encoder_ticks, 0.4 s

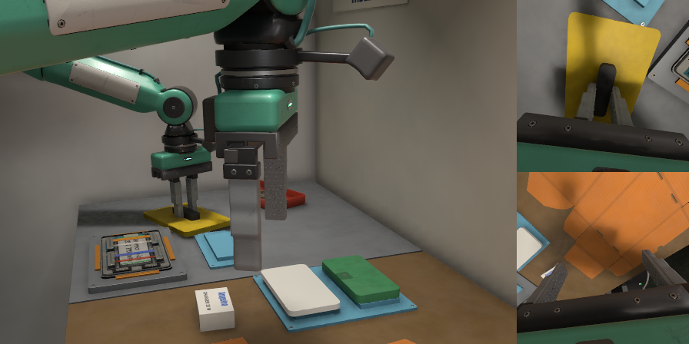R joints 41 10 -63 87 40 -98 60, 530 11 194, 0 0 -100, 0 -100 0, 110. L joints -32 35 14 93 41 -68 -51, 256 558 25, 2 -1 -100, -65 -76 0, 20. Torso joints 824. Base. Camera 622 -423 353, -21 95 -24, 98 21 -3
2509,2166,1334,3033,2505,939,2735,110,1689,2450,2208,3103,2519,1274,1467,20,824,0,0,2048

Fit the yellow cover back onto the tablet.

2509,2167,1334,3034,2505,939,2735,110,1676,2456,2218,3131,2524,1259,1479,8,824,0,0,2048
